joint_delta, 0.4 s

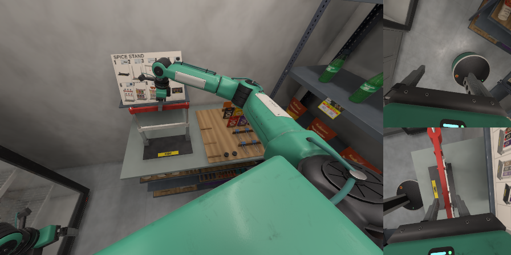R joints 77 29 -72 80 82 -88 -24, 695 -115 1203, 6 21 -97, 96 -29 0, 42. L joints 62 86 -102 124 63 -58 46, 344 439 987, 0 0 -100, 0 -100 0, 110. Torso joints 865. Base. Head -26 49. Camera 126 -32 1653, 59 -29 -75, -43 -90 0

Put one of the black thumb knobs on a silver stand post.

R506587513635529464573504 L500500500501500499501500 B500500500 E501500
